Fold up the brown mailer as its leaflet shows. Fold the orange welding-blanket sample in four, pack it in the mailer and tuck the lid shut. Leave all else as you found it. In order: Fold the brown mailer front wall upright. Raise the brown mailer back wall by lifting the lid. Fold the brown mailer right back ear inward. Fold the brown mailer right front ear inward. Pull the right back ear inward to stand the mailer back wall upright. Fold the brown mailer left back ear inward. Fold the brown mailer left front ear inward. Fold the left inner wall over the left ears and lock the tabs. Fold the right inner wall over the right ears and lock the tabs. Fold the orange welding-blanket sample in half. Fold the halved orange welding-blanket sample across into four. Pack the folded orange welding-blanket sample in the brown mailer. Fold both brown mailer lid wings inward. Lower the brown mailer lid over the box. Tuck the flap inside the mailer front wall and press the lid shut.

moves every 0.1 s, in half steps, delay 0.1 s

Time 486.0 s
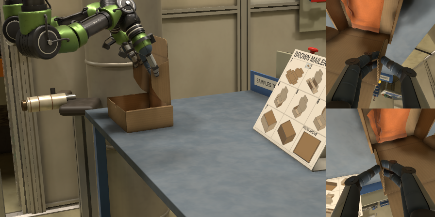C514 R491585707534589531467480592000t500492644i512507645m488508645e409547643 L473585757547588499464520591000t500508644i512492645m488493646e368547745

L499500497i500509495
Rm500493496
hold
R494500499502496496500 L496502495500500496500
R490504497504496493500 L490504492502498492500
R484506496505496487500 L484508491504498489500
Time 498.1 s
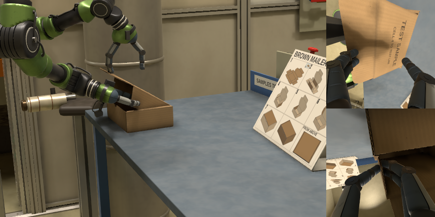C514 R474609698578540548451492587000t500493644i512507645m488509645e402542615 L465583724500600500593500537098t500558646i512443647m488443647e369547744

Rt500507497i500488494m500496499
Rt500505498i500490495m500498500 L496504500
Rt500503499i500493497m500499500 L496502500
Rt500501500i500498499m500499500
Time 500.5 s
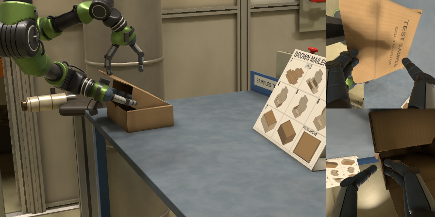C514 R469606695578541548451491587016t500483645i512516647m488516646e403541610 L464584724500600500593500538098t500558646i512443647m488443647e368547744

R479464429498502520500
R495466422498502529500
R502468426497502530500
R513474448491494529500
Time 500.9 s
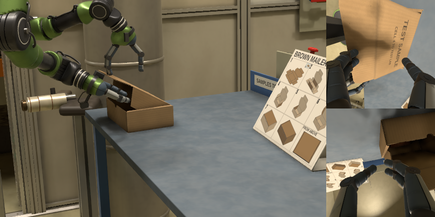C514 R465601683572551547453486587017t500483645i512516647m488516646e401535597 L464584724500600500593500537098t500558646i512443647m488443647e368547744

R524480472485486528500
R535486490480478528500
R541490500478476527500
R543492501478474524500
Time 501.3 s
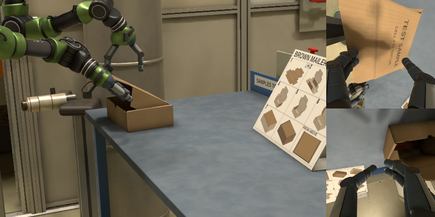C514 R469598677558567547448485584017t500483645i512516647m488516646e379531600 L464584724500600500593500537098t500558646i512443647m488443647e368547744

R545494502478472524500
R543492501478472527500
R545494502478472527500
R544496504478472524500
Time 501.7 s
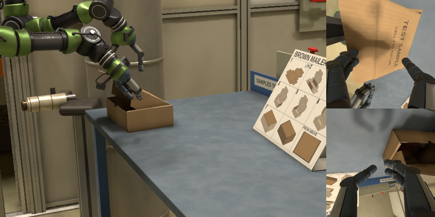C514 R477597678539580545438487577017t500483645i512516647m488516646e372535617 L464584724500600500593500537098t500558646i512443647m488443647e368547744

R547502510480468519500
R550508516483464514500
R556514522488460509500
R561516527489458508500
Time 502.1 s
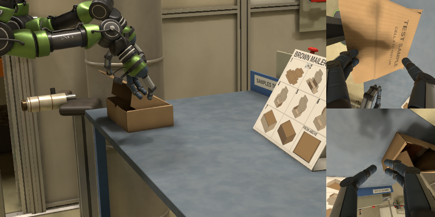C514 R485598680521589542425487565017t500483645i512516647m488516646e381542629 L464584724500600500593500537098t500558646i512443647m488443647e368547744

R560516528490458506500
R560516528490458506500
R560516528493458505500
R560516528493458505500
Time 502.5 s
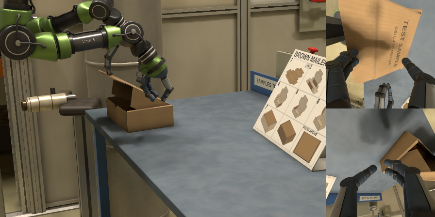C514 R495601685506592540411487545017t500483645i512516647m488516646e394546637 L464584724500600500593500537098t500558646i512443647m488443647e368547744

R560516528493458505500
R560516528491460504500
R560516528491460504500
R556518535491460504500
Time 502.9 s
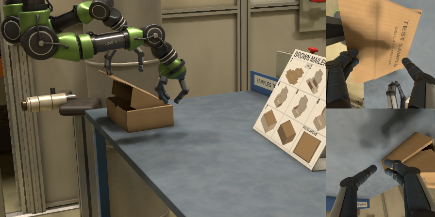C514 R506605690494593535404485522017t500483645i512516647m488516646e410547644 L464584724500600500593500537098t500558646i512443647m488443647e368547744

R549520543493460505500
R537526557495460504500
R528530570498462504500
R520534580499462502500
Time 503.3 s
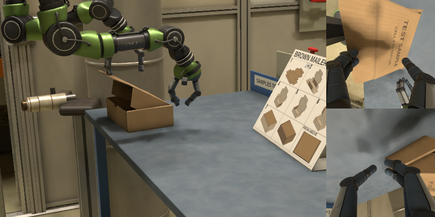C514 R514609698483594528402482498017t500483645i512516647m488516646e425546649 L464584724500600500593500537098t500558646i512443647m488443647e368547744

R518536583500464500500
R517536585500464500500
R516536584501464503500
R507534584501466503500
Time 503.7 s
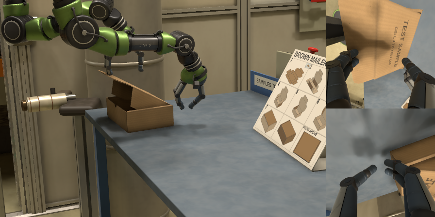C514 R518616712476594523405481476017t500483645i512516647m488516646e437542657 L464584724500600500593500537098t500558646i512443647m488443647e368547744

R493534579500472500500
R474530577500478500500
R458528573500482500500
R448526570500484500500
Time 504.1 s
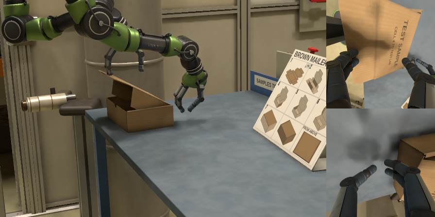C514 R516622726471594518410480461017t500483645i512516647m488516646e447537666 L464584724500600500593500537098t500558646i512443647m488443647e368547744

R443526562500488500500
R449518547502492501500
R457512529 Lm500499500
R472506510
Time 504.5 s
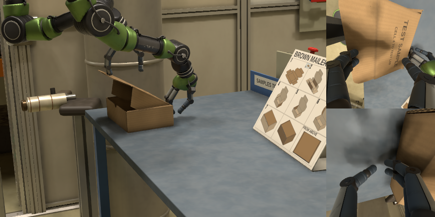C514 R507626736469594516414479454017t500483645i512516647m488516646e446535671 L464584724500600500593500538098t500558646i512443647m488443647e368547744

hold
hold
hold
L498502499501498498500
L496504498502498496500
